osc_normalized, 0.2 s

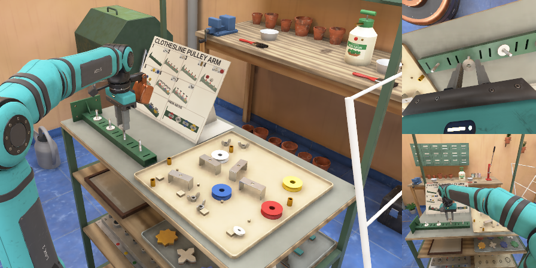R 442 331 82, 0 0 -100, -7 100 0, 28. Camera -21 -685 667, 53 69 -49, 80 -61 2

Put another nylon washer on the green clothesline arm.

[0.000, -0.001, -0.021, 0.000, 0.000, 0.000, 0.66]
